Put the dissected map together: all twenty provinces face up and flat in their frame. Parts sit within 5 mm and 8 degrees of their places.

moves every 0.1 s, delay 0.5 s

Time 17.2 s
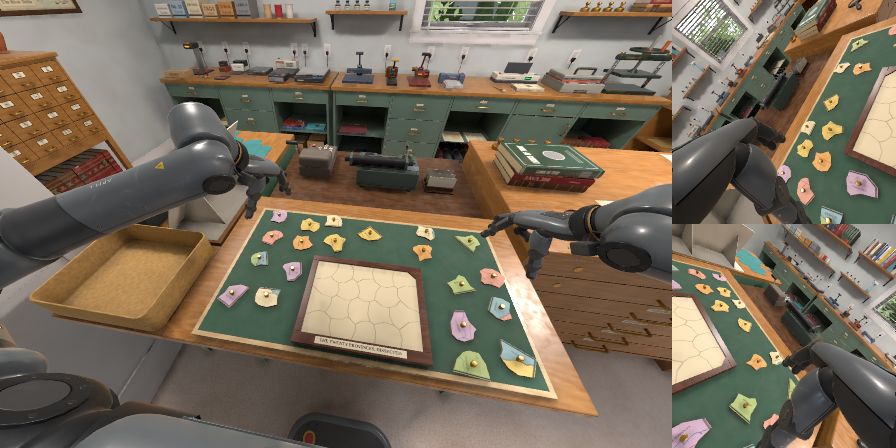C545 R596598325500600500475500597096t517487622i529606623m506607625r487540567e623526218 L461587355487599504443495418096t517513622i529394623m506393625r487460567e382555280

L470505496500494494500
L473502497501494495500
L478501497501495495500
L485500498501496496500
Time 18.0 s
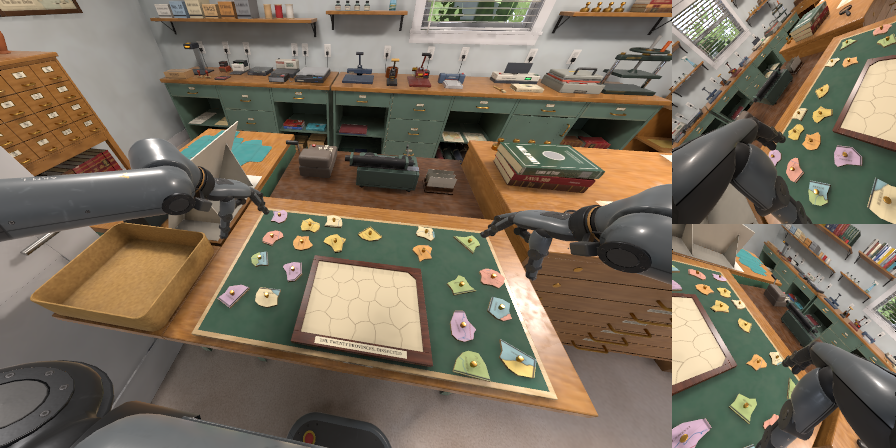C545 R596598325500600500475500597096t517487622i529606623m506607625r487540567e623526218 L443599351496600499442497419096t517513622i529394623m506393625r487460567e379528261

R499500500t500501500 Lt500499500m500501500
R496502503500499500500t500506502i499494501m500494500 Lt500494502i499506501m500506500
R492504507500498500500t500511502i499489501m500488500 Lt500489502i499511501m500512500
R486507513500496500500t500514502i499489501m500488500 Lt500486502i499511501m500512500
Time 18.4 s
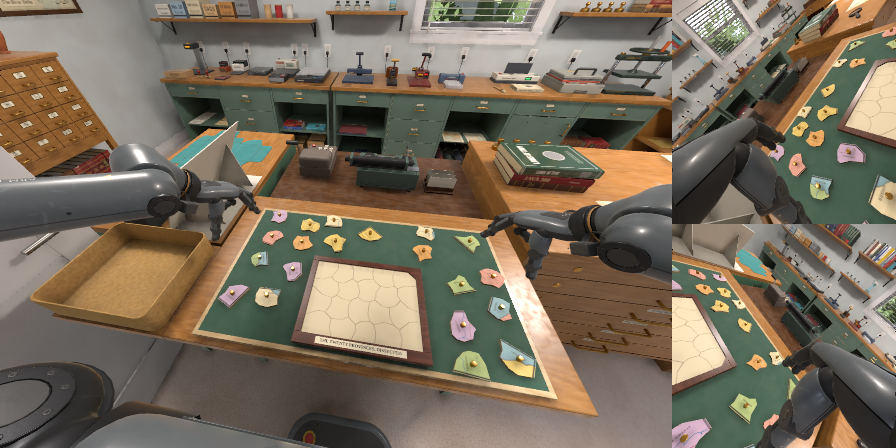C545 R596598325500600500475500597096t517487622i529606623m506607625r487540567e623526218 L438599351500600500445500417096t517513622i529394623m506393625r487460567e380525257

R480510519500494500500t500511500i499488500m500488500 Lt500489500i499512500m500512500
R473514526500492500500t500509499i499488500m500488500 Lt500491499i499512500m500512500
R467517531500491500500t500508499i499489500m500488500 Lt500492499i499511500m500512500
R463519534501490500500t500512500i499489500m500488500 Lt500488500i499511500m500512500
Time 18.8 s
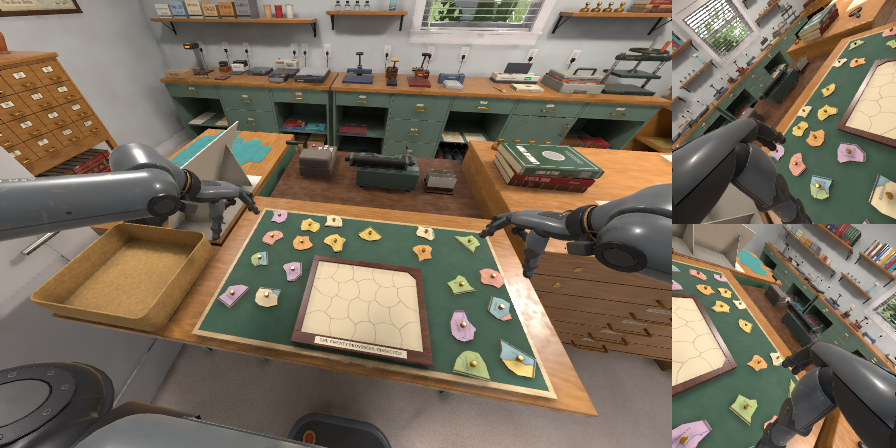C545 R595599326500600500474500596096t517490623i529602625m506604625r487540567e623526219 L438599351500600500445500417096t517510623i529398625m506397625r487460567e380525257

R461520536501489500500t500512500i499489500m500488500 Lt500488500i499511500m500512500
R459520537501489500500t500511500i500495500m500495500 L500500500t500489500i500505500m500505500
R459520537500489500500t500502500i500496500m500495500e485527549 Lt500498500i500504500m500504500
R460520537501489500500t500502500m500498500e480523548 Lt500498500
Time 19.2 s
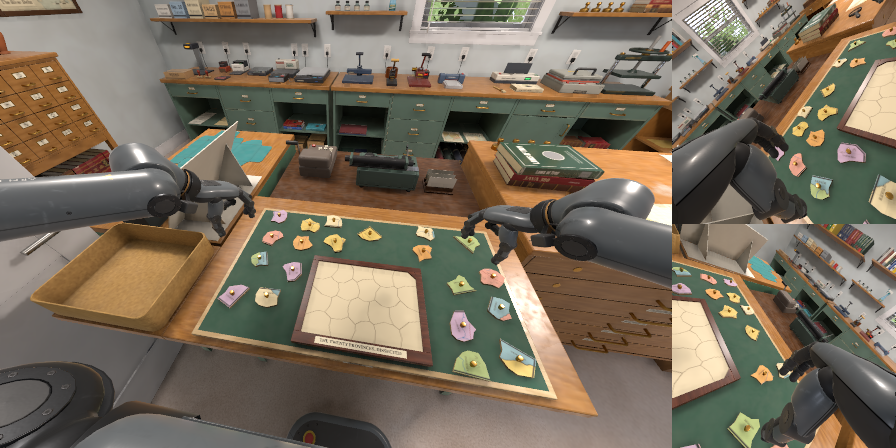C545 R585604336500600499464501593065t517505624i527586625m506587625r487540567e626534230 L438599351500600500445500417065t517495624i527414625m506413625r487460567e380525257

R460520537501489500500t500501500i500497500 Lt500499500i500503500m500502500r500500499
R460520537501489500500t501513498i499492499m500494498r500500498 Lt501487498i499507499m500507498r500500497
R460521537501489500500t500501500i500499500m500499500r500501500 Lt500499500i500501500m500501500r500500499
R461522536501489500500t499499500i500502500m500501500 Lt499501500i500498500m500499500r500500501
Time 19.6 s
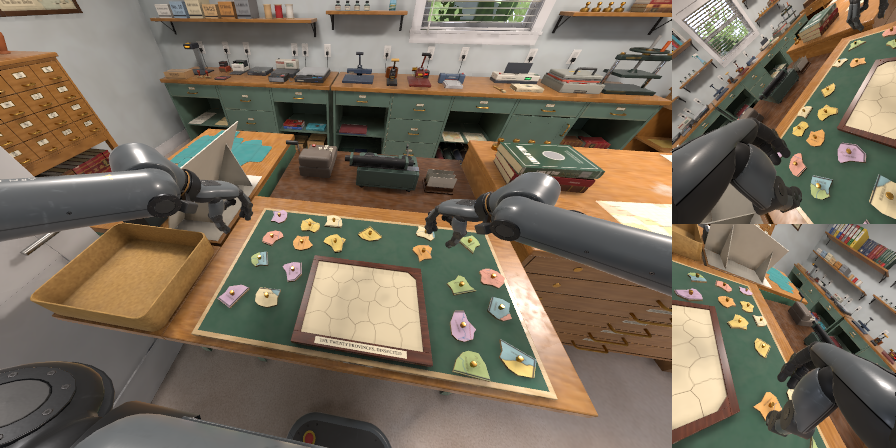C545 R569613351500600500450500587041t517518624i526575625m506576625r487540567e625548251 L438599351500600500445500417041t517482624i526425625m506425625r487460567e380525257

R463523535501489500500m500503501r500500501 Lt499505501
R468524530501491499500
R473523526501493499500t500499500
R481520519501495500500
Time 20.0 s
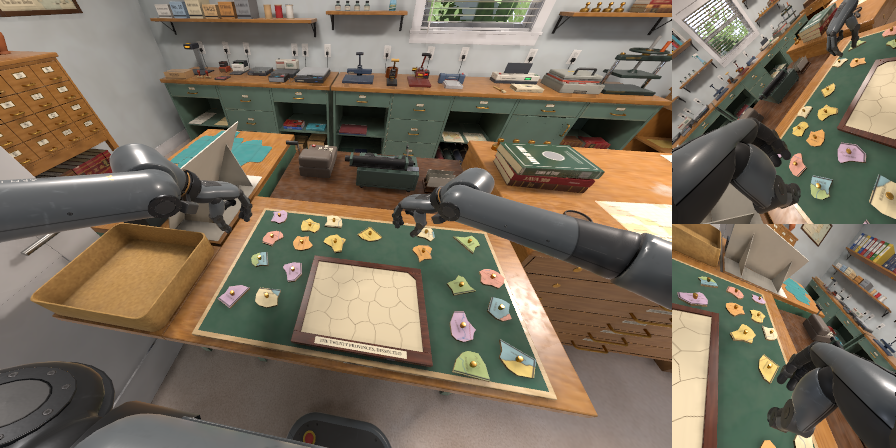C545 R552622367500600500436500577030t518524623i526570625m506571624r487540566e614558271 L438599351500600500445500417030t518476623i526430624m506430624r487460565e380526257

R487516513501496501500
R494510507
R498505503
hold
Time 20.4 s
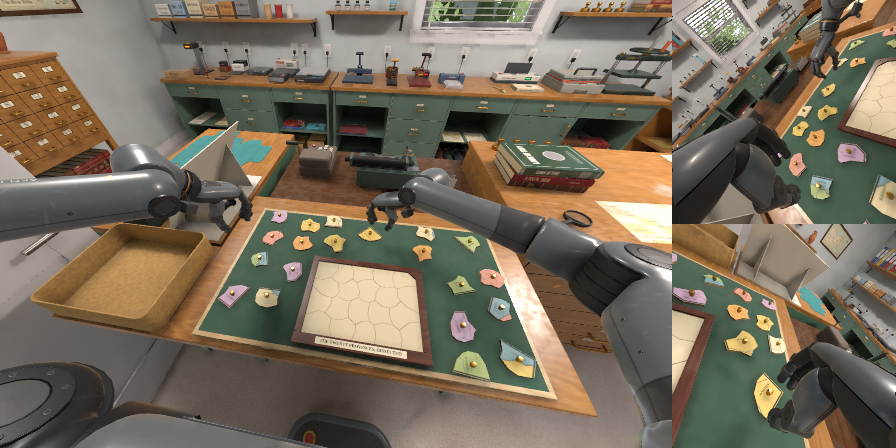C545 R536632381501600499425501567037t517520623i526573625m506573625r487540567e597566287 L438599351500600500445500417037t517480624i526426625m506427624r487460567e380525257

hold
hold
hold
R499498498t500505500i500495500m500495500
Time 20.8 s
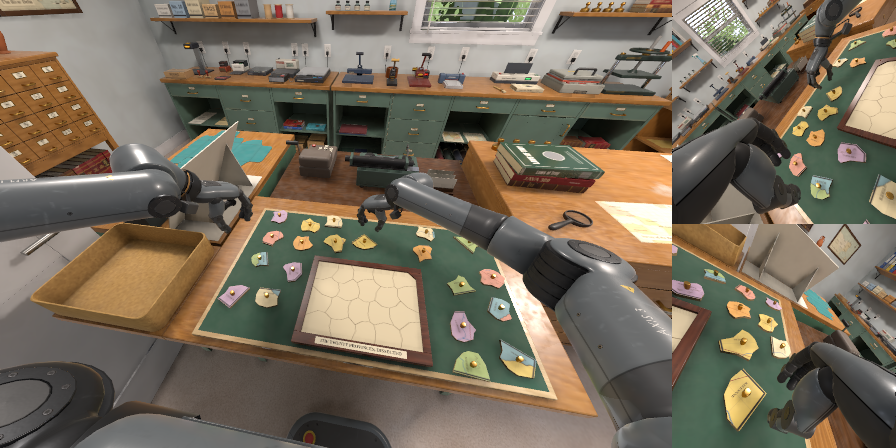C545 R531638386500600500422500563037t517520623i526573625m506573625r487540567e585570293 L438599351500600500445500417037t517480624i526426625m506427624r487460567e380525257

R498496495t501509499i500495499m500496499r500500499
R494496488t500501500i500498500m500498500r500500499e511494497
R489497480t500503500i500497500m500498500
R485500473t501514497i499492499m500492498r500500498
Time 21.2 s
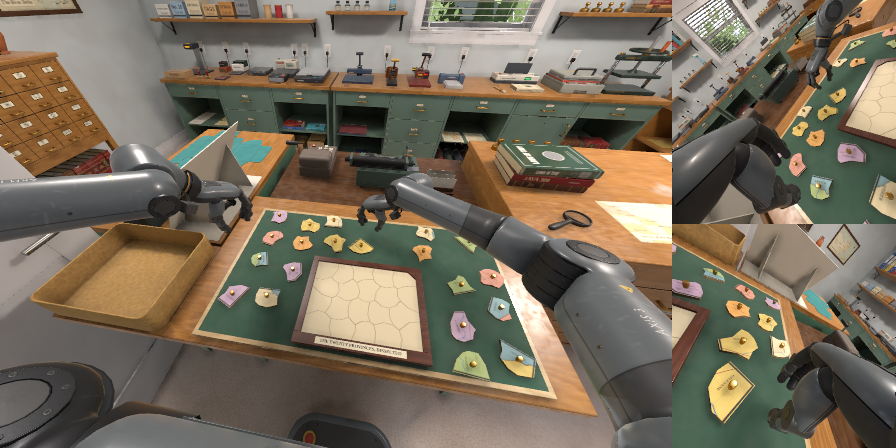C545 R531638386500600500422500563037t517520623i526573625m506573625r487540567e585570293 L438599351500600500445500417037t517480624i526426625m506427624r487460567e380526257

R484505471t500502500i500499500m500499500r500500501
R487509477t500497501
R492510485500500500500t499492502
R496507493
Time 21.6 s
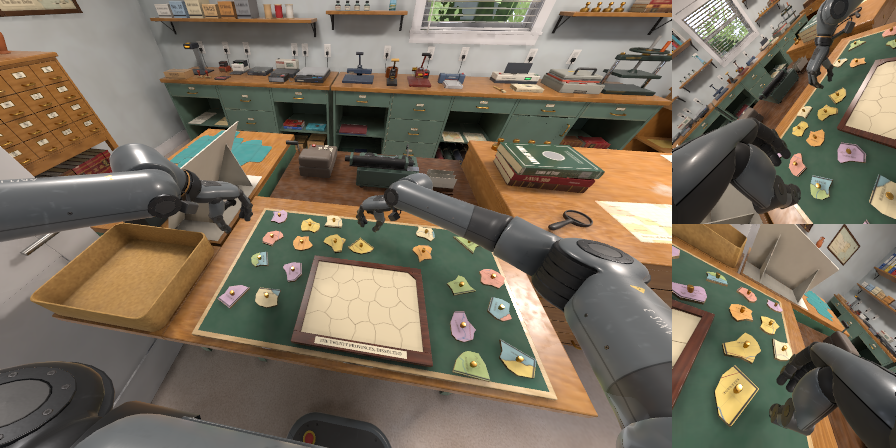C545 R529637383500600500422500563028t517525623i526569624m506570624r487540566e588569292 L438599351500600500445500417037t517480624i526426625m506427624r487460567e380525257

R499504498
hold
hold
hold
